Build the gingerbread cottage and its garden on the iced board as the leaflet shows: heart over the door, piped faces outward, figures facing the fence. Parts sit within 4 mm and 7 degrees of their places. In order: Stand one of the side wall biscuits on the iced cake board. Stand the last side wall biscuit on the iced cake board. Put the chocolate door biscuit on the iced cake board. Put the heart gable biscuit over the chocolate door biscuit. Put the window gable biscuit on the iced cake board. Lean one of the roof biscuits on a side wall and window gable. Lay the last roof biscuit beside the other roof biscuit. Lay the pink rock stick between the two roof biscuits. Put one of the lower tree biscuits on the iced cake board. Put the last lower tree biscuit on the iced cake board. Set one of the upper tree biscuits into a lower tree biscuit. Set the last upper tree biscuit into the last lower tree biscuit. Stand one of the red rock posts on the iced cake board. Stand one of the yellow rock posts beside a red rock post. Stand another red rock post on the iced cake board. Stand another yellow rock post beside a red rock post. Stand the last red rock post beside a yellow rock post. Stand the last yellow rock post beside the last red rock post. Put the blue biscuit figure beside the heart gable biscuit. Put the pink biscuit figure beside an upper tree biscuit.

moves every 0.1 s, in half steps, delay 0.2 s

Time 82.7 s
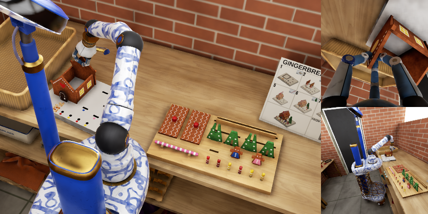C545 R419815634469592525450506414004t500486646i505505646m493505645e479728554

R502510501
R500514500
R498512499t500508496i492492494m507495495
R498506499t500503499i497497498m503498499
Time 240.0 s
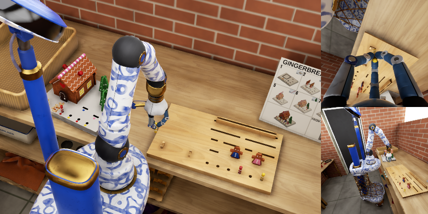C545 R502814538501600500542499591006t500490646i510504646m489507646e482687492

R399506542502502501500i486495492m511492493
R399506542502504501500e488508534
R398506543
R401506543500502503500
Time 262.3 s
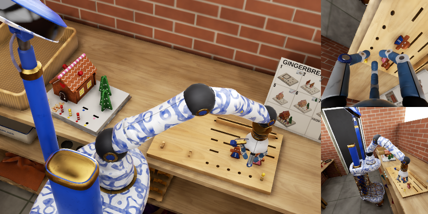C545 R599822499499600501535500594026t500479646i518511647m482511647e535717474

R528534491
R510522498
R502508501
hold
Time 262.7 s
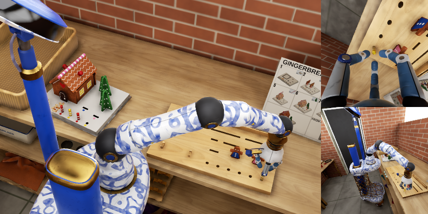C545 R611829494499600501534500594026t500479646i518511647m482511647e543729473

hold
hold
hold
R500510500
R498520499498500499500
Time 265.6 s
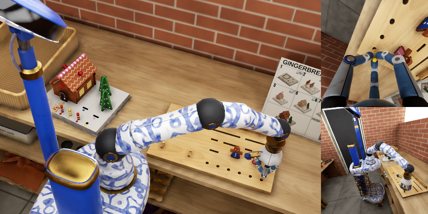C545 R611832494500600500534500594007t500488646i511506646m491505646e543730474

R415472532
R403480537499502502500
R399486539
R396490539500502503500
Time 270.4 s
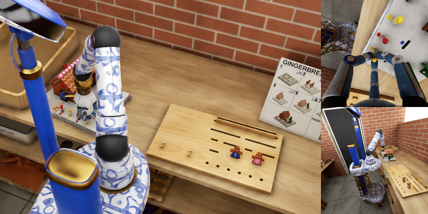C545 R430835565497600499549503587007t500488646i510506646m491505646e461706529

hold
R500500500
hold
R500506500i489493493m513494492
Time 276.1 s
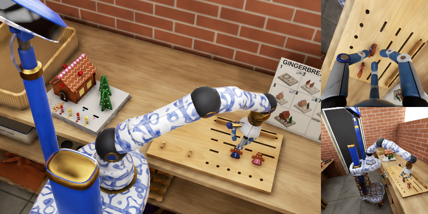C545 R589823522480598508534499594030t500477646i520511646m480511647e539724480

R500510503
R500520503500502497500
R502524501
R500524500
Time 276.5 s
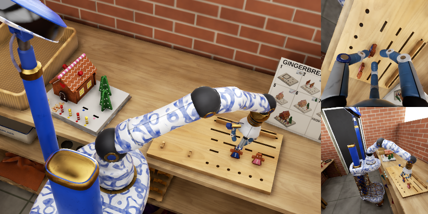C545 R589824522481598508534499594030t500477646i520511646m480511647e540724480

R500524500
R500522500
R500518500
R500514500
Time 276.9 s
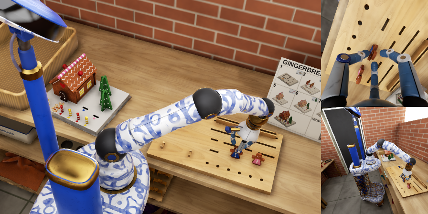C545 R589830522481598508535499594030t500477646i520511646m480511647e541726481

hold
hold
Rt500502500i498499500m503499500
R500500500t500504500i496498500m505497500
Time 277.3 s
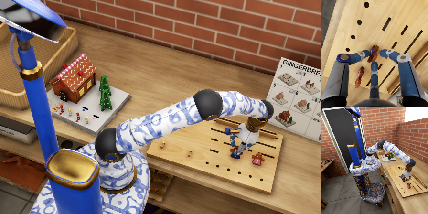C545 R589832522481598508535499594030t500477646i520511646m480511647e542728481

hold
Rt500504500i496498500m505497500
Rt500504500i496498500m505497500
Rt500504500i496498500m505497500
Rt500504501i496498500m505497500
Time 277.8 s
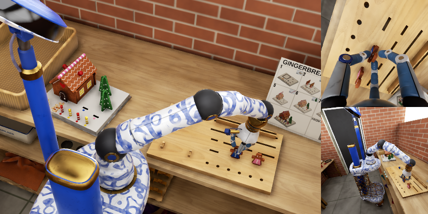C545 R589832522482598508535499594021t500481646i517510647m485509647e542728481

Rt500504501i496497500m505497500
Rt500499500i496497500m501499499
Rt500499499i495497500
Ri495497500
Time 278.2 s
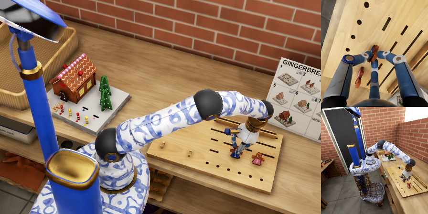C545 R589832522482598508535499594012t500485647i513507647m490506648e542728481

Rt500506498i497498498m505497498
Rt500511496i494496495m510494495
Rt500514494i490493492m514491492
Ri490492492
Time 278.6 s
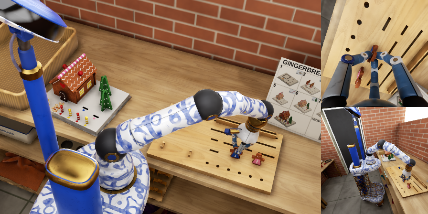C545 R589832522482598508535499594009t500484647i508505647m490506646e542728481

R500492500
R500482500t500511495i492492494m509491493
R497476500m509490493
R496470502
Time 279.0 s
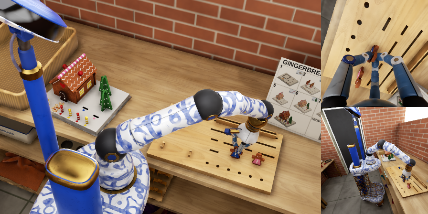C545 R589832522482598508535499594004t500486646i507505645m494505645e541728481

R484466507
R466462513
R443464523i493491495m508490494
R422470529
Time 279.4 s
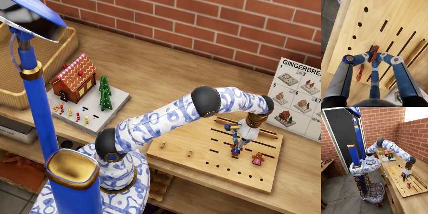C545 R588825523482598508535499594004t500486647i507505645m494505645e539723481

R410478535499502502500e461452504
R402482539
R402486539499502502500
R400490540499504502500t500512494i494492495m508489494
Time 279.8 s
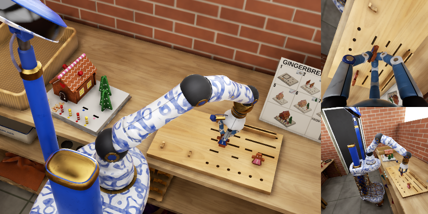C545 R572819529482598508536499593004t500486647i507505645m494505645e531712482

R399494539
R399494539499502504500
R402494539497502503500
R400494540499502502500
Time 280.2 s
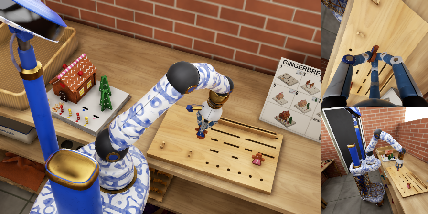C545 R550817538482598508538499593004t500486647i507504645m494504646e520703486

R400494540499502502500i495492495m507489493
R400494537499504502500
R402494539
R402494539500502503500
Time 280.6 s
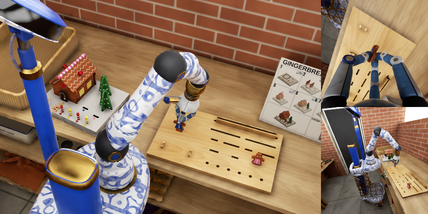C545 R529816547481598507539501592004t500485647i507504645m494504646e511698491

R399496539499502502500t500513494i496492496m506489494e471492523
R400496540499504502500
R402494539
R402494539502502501500
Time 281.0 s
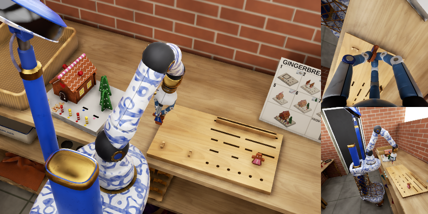C545 R507815556481598507542502591004t500485647i507504645m494504645e503695496

R402494539500502500500
R403494540499502502500
R400494540499504502500
R400496540
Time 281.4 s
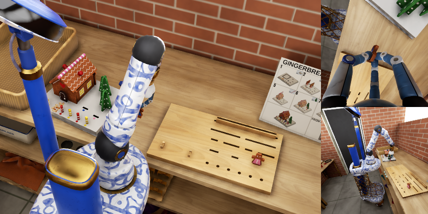C545 R485814565481598507544502590004t500485647i507504645m494504645e495694503

R402496539502502501500
R403496540502502501500
R402498539500504503500
R400502540
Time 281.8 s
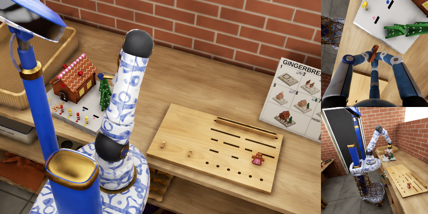C545 R463813574481598506546503589004t500485647i507504645m494504645e487696511

R402508541500502500500t500514493m505489494
R404516538500502500500
R415528532e465534549
R432538527
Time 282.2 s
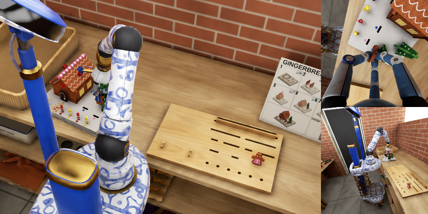C545 R441813583481598506547504588004t500485647i507504645m494504645e478700521

R458542517
R481538508
R496522502
hold
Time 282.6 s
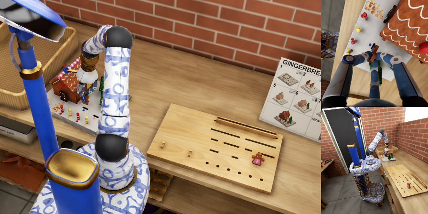C545 R426821588481598505548505588004t500485647i507504645m494504645e471707531

hold
hold
R503502503497500503500
R507504503495502506500
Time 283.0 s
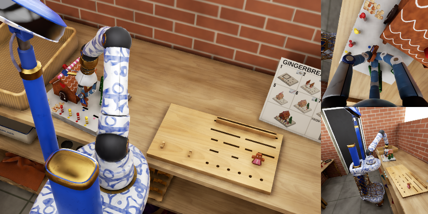C545 R426824589480598506548504588004t500485647i507504645m494504645e470709533

R506510502
R503514500
R498514499
R500512500
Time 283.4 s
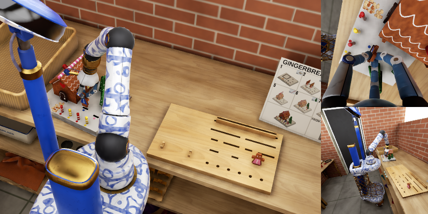C545 R427825589478597504549507587004t500485647i507504645m494504645e472710534

R501510498
R501510498
hold
hold
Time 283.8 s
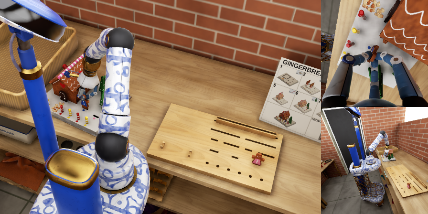C545 R426828589478597504548507587004t500485647i507504645m494504645e472712535

hold
R500504500t501515493m504489495
R500510500
R500514500
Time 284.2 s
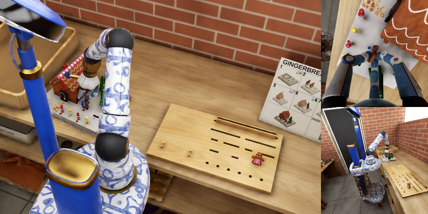C545 R427829589478597504548507587004t500485647i507504645m494504645e472712536

R500512500t501511494i497495497m505494496
R500508500t500504498i499498499m501497499
R500502500t500499500i501500500m499500500
Rt500498500i501500500m499500500
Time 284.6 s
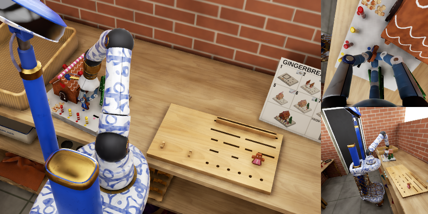C545 R427832589478597504549507587005t500485647i507504645m494504645e471714537

Rt500498500i502501500m498501500
Rt500498500i502501500m498501500
Rt500495499i507503500m492504500
Ri508504501m491504501
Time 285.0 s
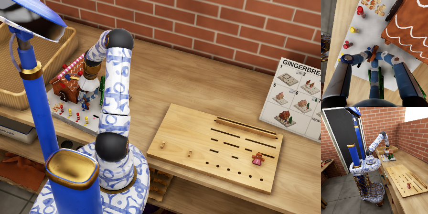C545 R426832589478597504549507587009t500482647i509505645m493505646e471714537

Rt500498500i507504501m492504501
hold
R500498500t500501500
R500490500m499501500
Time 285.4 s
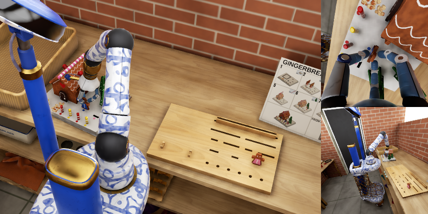C545 R426832589478597504549507587023t500478647i516509646m484509646e471714537

R500482500m499500500
R500472500
R501464498t500498500i503502500m497501500
R508452496
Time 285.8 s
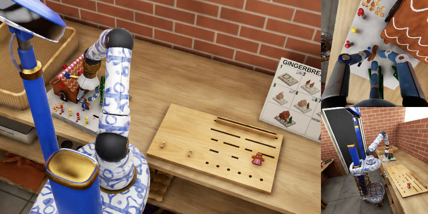C545 R426829589478597504549507587025t500479647i517510646m483510647e472713536

R519444492
R546446481
R575454471498498499500
R590466465
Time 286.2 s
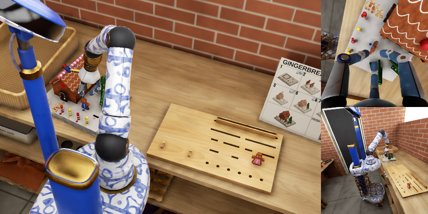C545 R429818588478597505549507587030t500477647i520512646m480511647e473707530

R597478463500498497500
R600488460498496496500
R600492460497496495500
R600496460498498496500e536486459
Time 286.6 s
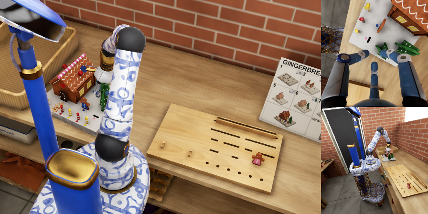C545 R449812580479598505547506588030t500477647i520512646m480511647e482699519

R601498458498498496500
R600500460498496496500
R601500461499496494500
R601500461499498494500
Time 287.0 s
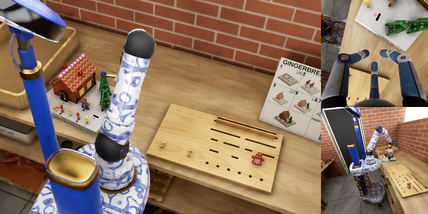C545 R471811571482598504546505589030t500477647i520512646m480511647e489695509

R600500460498498496500
R598500461498498496500
R598500461498498493500
R600500460498496493500
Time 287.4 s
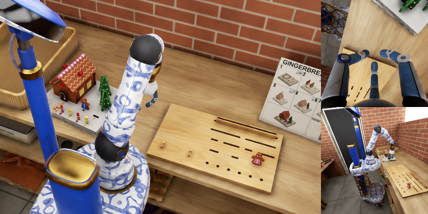C545 R493811562484599503544504590030t500477647i520512646m480511647e494694502

R598498461
R600500463498498496500e533506475
R598500461499498494500
R601500461499498494500
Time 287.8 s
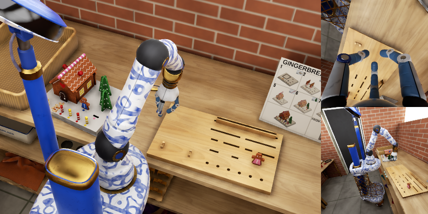C545 R515811553487599502542504591030t500477647i520512646m480511647e499694496

R600500460499496494500
R598500461
R598498461499498494500
R600500460499498494500
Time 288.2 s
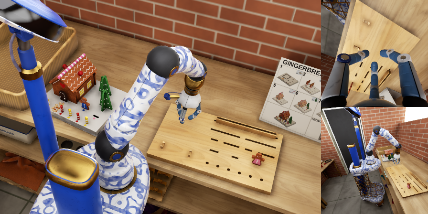C545 R537811544491600502540502592030t500477647i520512646m480511647e507696492

R598500461499496494500
R601500461
R600500463501498496500
R598500461501498493500e542528480
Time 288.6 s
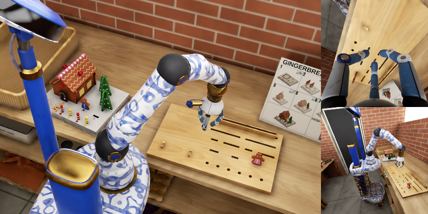C545 R559811535493600501538502593030t500477647i520512646m480511647e515700489

R598500461501498493500
R600504460499498494500
R601508461499496494500
R600514463
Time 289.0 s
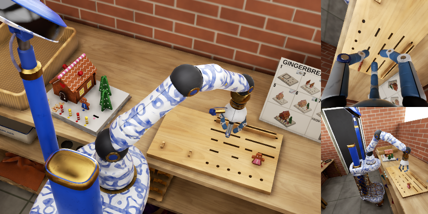C545 R581811526496600501537500593030t500477647i520512646m480511647e524707485

R594522463501500496500
R583534467501500496500
R567542475
R543544486
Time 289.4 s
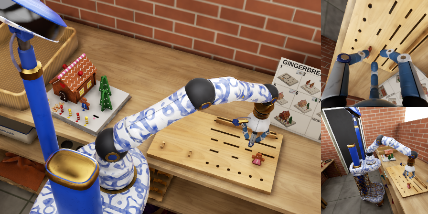C545 R602815517498600501535500594030t500477647i520512646m480511647e535718483

R519540495
R506524499
hold
hold
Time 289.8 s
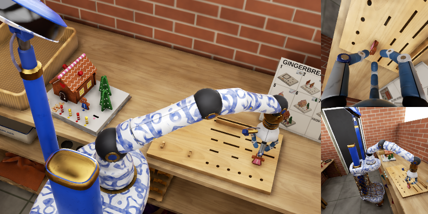C545 R610824514499600501535500594030t500477647i520512646m480511647e542729483

R499500502
hold
hold
R500510500501498498500
R498522499
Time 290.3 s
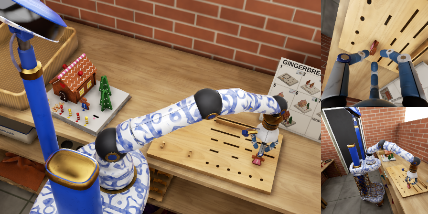C545 R610824514500600501535499594030t500477647i520512646m480511647e542729483

R498530499
R500532500
R500526500
R500516500
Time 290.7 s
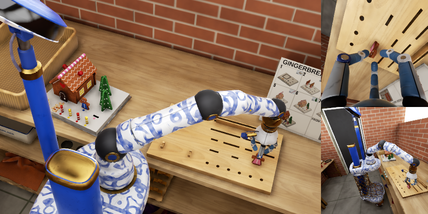C545 R610828514500600501534499594030t500477647i520512646m480511647e543731483

hold
R500502500
Rt500503500i498499500m503499500
Rt500505500i496498500m504498500
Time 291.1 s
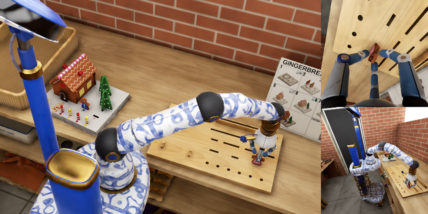C545 R610832514500600501534499594030t500477647i520512646m480511647e544733483

Rt500505500m504498500
Rt500505500i496498500m504497500
Rt500505500i496498500m504497500
Rt500505500i496497500m504497500
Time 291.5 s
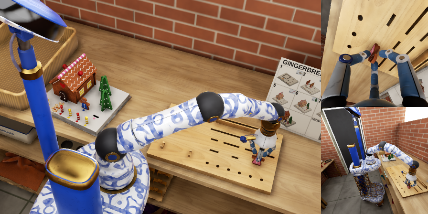C545 R610832514500600501534499594023t500481647i517510646m483510647e544733483

Rt500505500i496497500m505498500
Rt500505500i496497500m505498500
Rt500502498i497498498m504498498
Rt500506496i492495495m508494495
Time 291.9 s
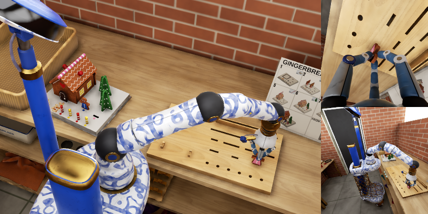C545 R610832514500600501534499594014t500486647i514508647m487507647e544733483

Rt500510494i487492492m512491492
Rt500512494
R499498502i493493495m508492494
R499490502t500512494i496493497m506492495
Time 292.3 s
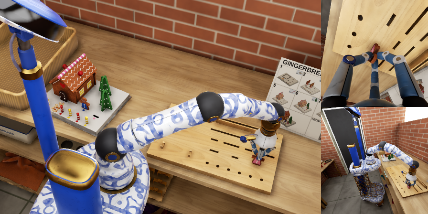C545 R610832514500600501534499594007t500487646i509507645m492507645e544733483

R500482500t500511495i497493497
R500476500m505491495
R496470502
R482464506
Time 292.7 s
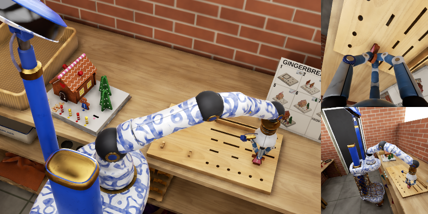C545 R610830514500600501534499594005t500487646i507506644m493506645e543731483

R464462512t500512494i497492497m504490496
R438466522
R416472530500502500500e456436500
R404478533i499492498m504490496e452438505
